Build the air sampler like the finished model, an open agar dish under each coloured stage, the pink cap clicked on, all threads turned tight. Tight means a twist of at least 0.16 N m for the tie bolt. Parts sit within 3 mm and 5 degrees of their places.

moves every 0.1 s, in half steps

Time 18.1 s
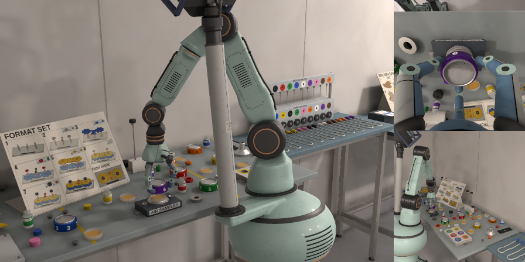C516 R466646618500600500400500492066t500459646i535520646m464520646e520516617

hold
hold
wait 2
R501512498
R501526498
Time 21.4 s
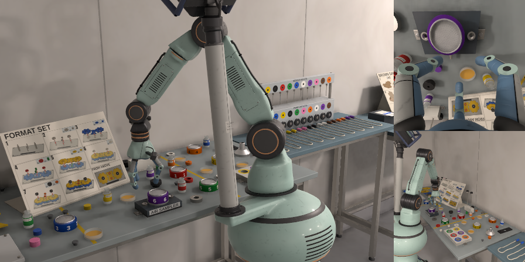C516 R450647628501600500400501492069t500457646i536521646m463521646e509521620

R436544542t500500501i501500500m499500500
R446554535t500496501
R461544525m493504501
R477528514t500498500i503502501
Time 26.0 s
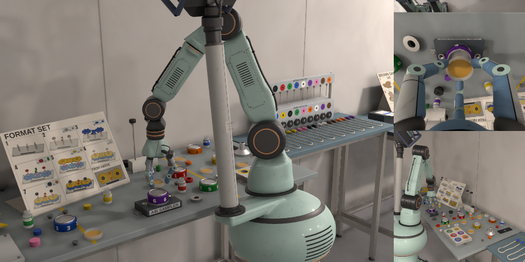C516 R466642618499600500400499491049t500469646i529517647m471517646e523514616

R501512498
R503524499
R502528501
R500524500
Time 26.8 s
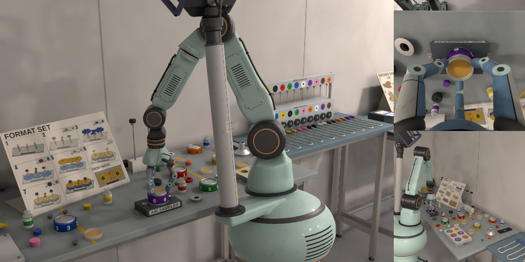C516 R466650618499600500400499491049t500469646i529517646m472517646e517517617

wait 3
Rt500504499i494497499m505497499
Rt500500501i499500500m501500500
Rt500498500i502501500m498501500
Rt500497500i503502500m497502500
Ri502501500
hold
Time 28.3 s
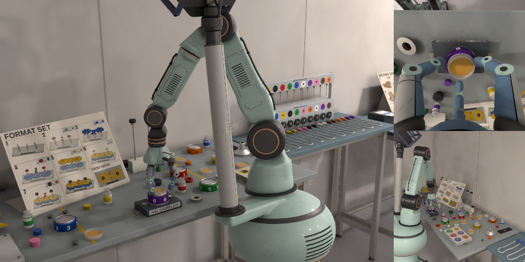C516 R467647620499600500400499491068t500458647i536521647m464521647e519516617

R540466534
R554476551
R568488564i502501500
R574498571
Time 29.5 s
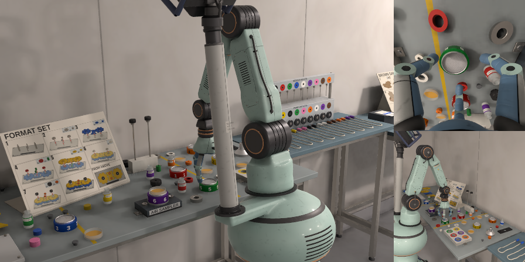C516 R508653657499600499400499491088t500448647i545526647m455526646e535513627

R514514513
R508508508
hold
hold
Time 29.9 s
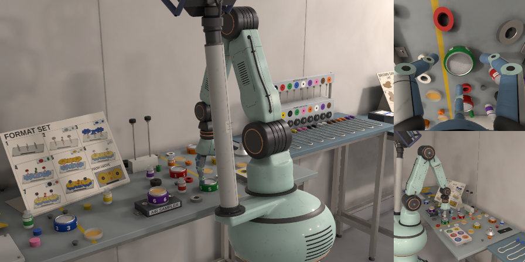C516 R510655659500600499400500491088t500448647i545526647m455526646e534514629

hold
hold
hold
R501518498501500498500
R502536496t500506500i495497500m505497500
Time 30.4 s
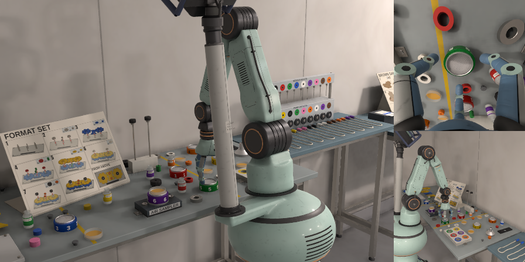C516 R510656658500600500400500491088t500448647i545526647m455526646e533515631

R501538498t500512500i490494500m511494500
R500530500t500512500i490494500
R502518501t500502500i497498500m503499500
Rt500507498i491495498m509495498
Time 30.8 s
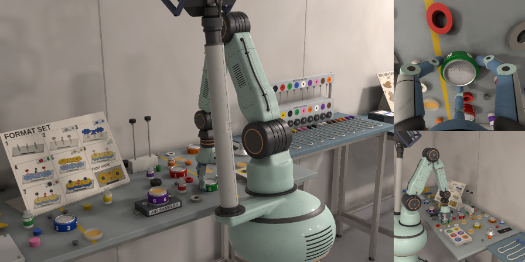C516 R510663658500600500400500491069t500458647i537521647m463521646e528518636

Rt500513497i483490496m516490496
Rt500516496i479488494m521488494
hold
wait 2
R498478499
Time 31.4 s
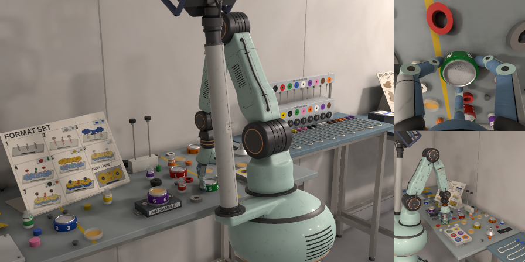C516 R510663658500600500400500491066t500459646i536520646m465520646e528518636

R497454497
R492436492
R483432484
R464440467
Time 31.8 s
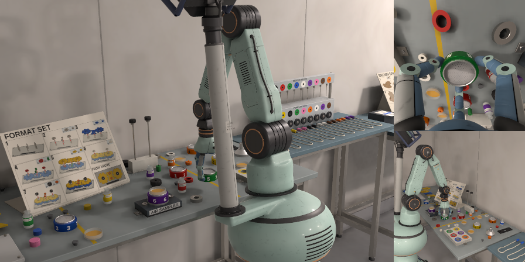C516 R508651657500600500400500491066t500459646i536520646m465520646e536512625

R447456451
R434472441
R424482433
R423488430
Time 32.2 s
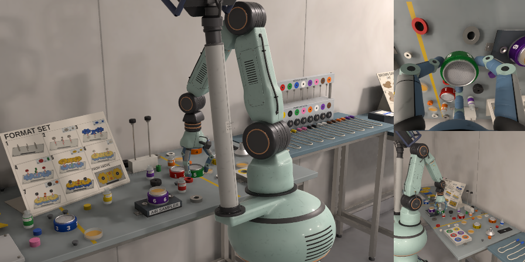C516 R495643645501600501400501491066t500459646i536520646m465520646e538510619

R422490427
R422492427
R423494430
R426494434
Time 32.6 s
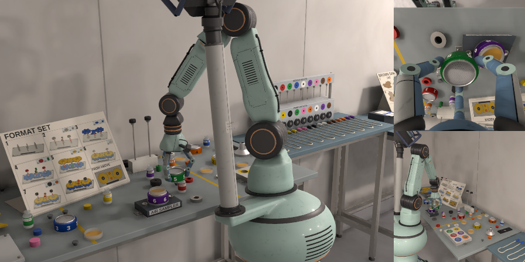C516 R478641629501600501400501491066t500459646i536520646m465520646e532512618

R433496439
R448498454
R469500471
R485500485
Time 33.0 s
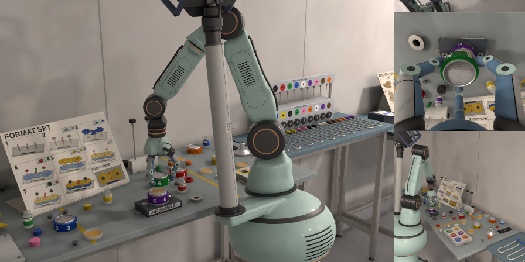C516 R467640619501600501400501491066t500459646i536520646m465520646e525514616

R492500492
hold
hold
hold
hold
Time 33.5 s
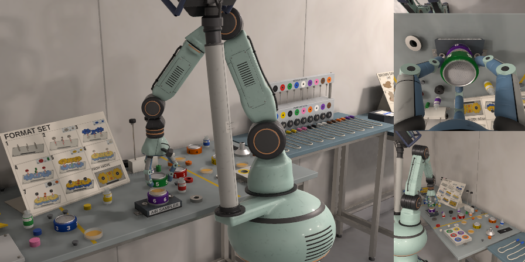C516 R466641618500600500400500491066t500459646i536520646m465520646e524514616

hold
R499514502
R499526502
R500530500
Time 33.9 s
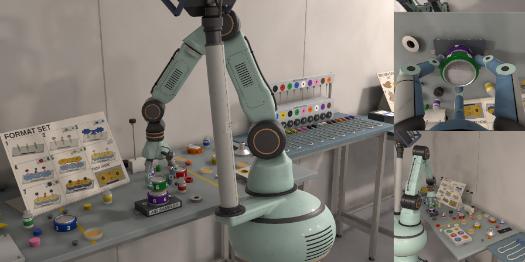C516 R466644618500600500400500491066t500459646i536520646m465520646e522515616

R500528500
R500522500
R500516500
R500512500
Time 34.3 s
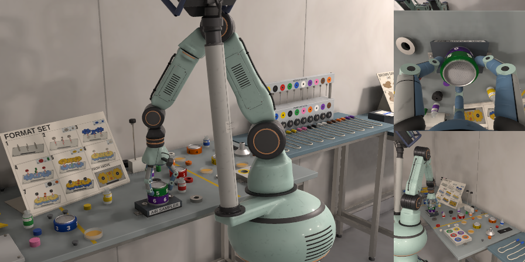C516 R466649618500600500400500491066t500459646i536520646m465520646e518516617

R500510500i480490494m520490494
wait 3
Rt500507499i489495498m510495498
Rt500499500i500500501m500500501
Rt500498500i502501500m498501500
Rt500497500i503501500m497502500
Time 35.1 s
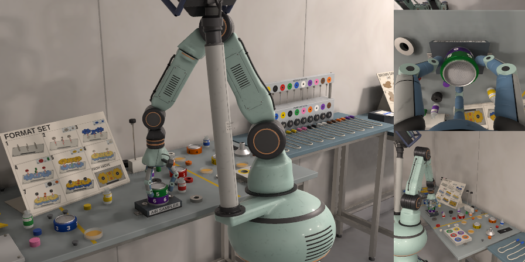C516 R466650618500600500400500491070t500457646i538521647m463521647e517517617

hold
Ri501501500
Rt500499500
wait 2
R498480499t500496500i504502500m496502500
R495460496
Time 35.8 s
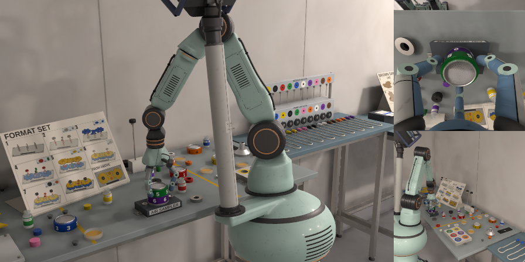C516 R466648618500600500400500491075t500455646i539522647m460523646e518516617

R488454486500508500500i503502500
R480460476500518500500t500504500i496498500m504498500
R462474457500522500500i494497499m506497500
R445490441498522499500i496498500m504498500
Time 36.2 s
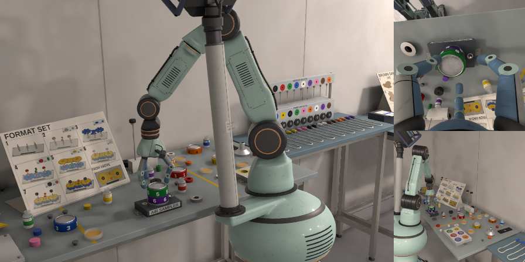C516 R461640613500600500400500502074t500455646i539522647m461523646e521515614

R436502431498522499500t500505499i494497499m506497499
R433510428500524500500t500511498i487493497m513493497
R433516428499524502500t500500501i501500500m499500500
R435520429499522502500t500496501m496502501
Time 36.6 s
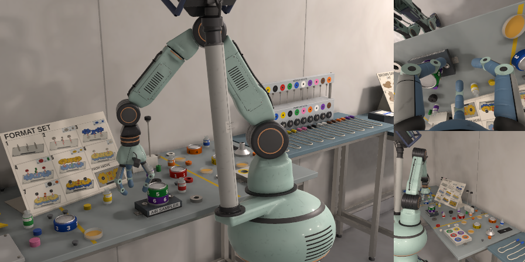C516 R446641598501600500402500520056t500463646i530517645m470518645e508520609

R434524430499522502500
R436528431497522501500
R438534432498522499500
R439540435500524500500
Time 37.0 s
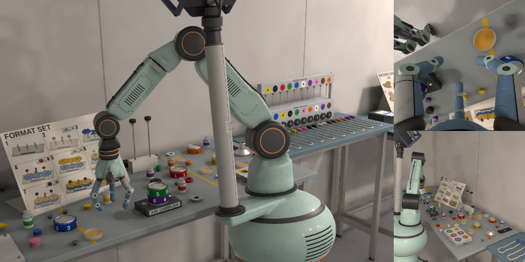C516 R432648582501600500407501536069t500457647i537521646m463521646e495529601

R445546441499524502500
R452548449499522502500
R467536464499520502500
R481524479499518502500
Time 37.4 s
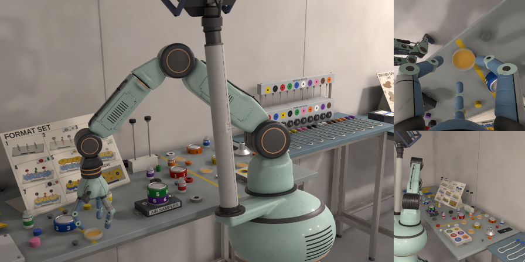C516 R422657571501600500414501551070t500457647i537521646m463521646e485539594

R489514489499512502500
R493506495499506502500
hold
R500500500
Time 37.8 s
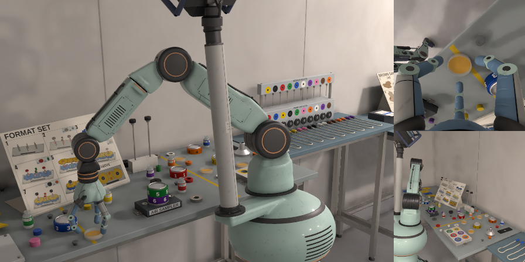C516 R420659570500600500418500557070t500457647i537521646m463521646e483541593

hold
hold
hold
R501510503500502500500
R500518504t500506500i495498500m505497500
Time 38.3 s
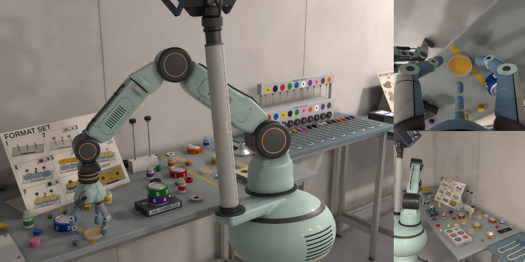C516 R420660570500600500418500557069t500457647i537521646m463521646e483542593

R500520504t500501500i498499500m502499500
R499518502t500505499i493497499m506496499
Rt500505500i496498500m504498500
R500504500i496498500m504498500
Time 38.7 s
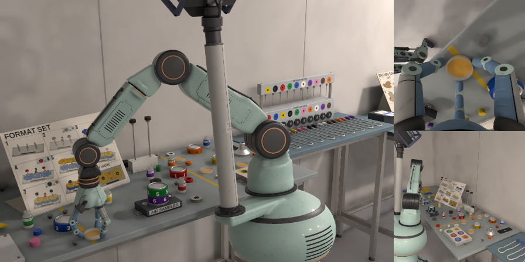C516 R420663570500600500418500557057t500463646i531518646m469518646e481543593

Rt500504501i497498501m503498501
Rt500505500i497498500m504498500
Rt500505500i496498500m504498500
Rt500502499i497498499
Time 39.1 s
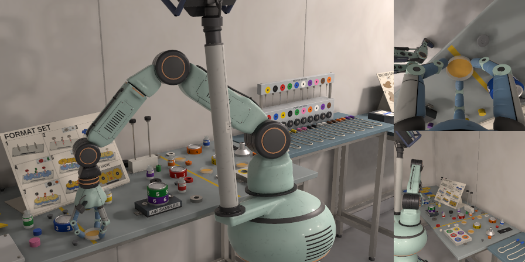C516 R420663570500600500418500557051t500467647i529517647m472517647e481543593

Rt500505498i493496498m507496498
Rt500508497i489493496m511493496
Rt500509497i489493496
Rt500508498
hold
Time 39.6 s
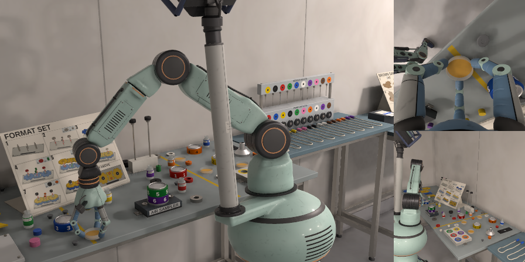C516 R420663570500600500418500557049t500468646i528516646m473516646e481543593

hold
R500478500
R502456501500498500500
R507440505500494500500
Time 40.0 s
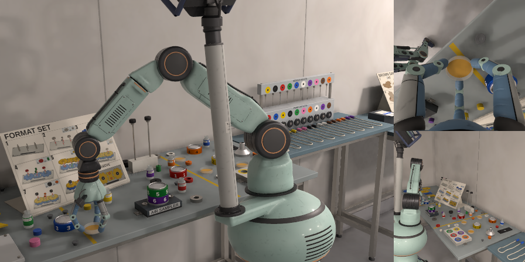C516 R420657571500600500417500556049t500468646i528516646m473516646e483541593

R513438514500490500500
R528446532500484500500
R543460547500478500500
R555470559500476500500
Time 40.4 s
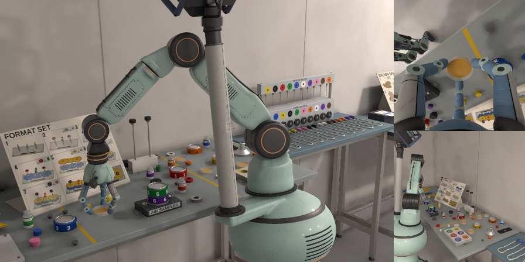C516 R428646578499600500410500545049t500468646i528516646m473516646e492532598

R564474569501476498500
R567476572501474498500
R567478572500474500500
R566478570500476500500
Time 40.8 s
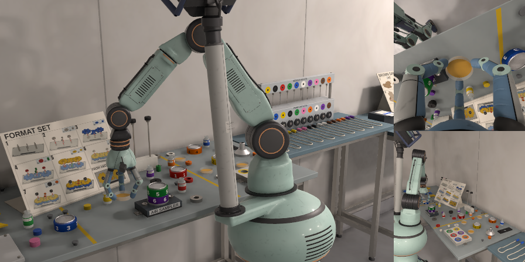C516 R443641594499600499404499527049t500468646i528516646m473516646e505522607

R568478570501476498500
R567480572503476499500
R565484571503478499500
R563488566501478498500
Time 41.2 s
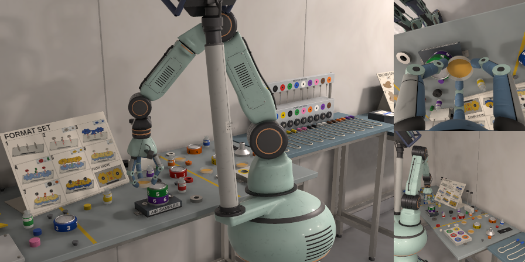C516 R457637609499600500400499509049t500468646i528516646m473516646e519515613

R557492559501476498500
R542494544501476498500
R527496529501480498500
R513498514503488499500
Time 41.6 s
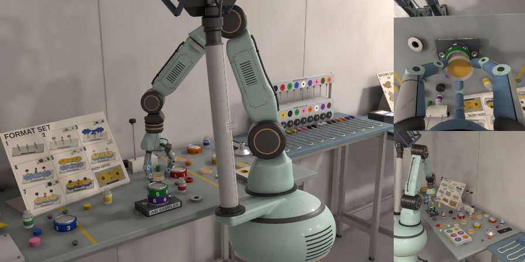C516 R466636618500600499400500493049t500468646i528516646m473516646e527513615

R506500507502494501500
R501500503
R499500502501500498500
hold
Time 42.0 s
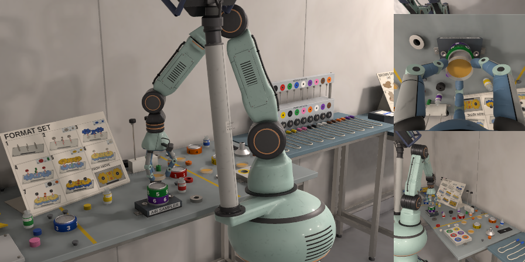C516 R466636619500600500400500491049t500468646i528516646m473516646e528513615

hold
hold
R500512500
R498526499
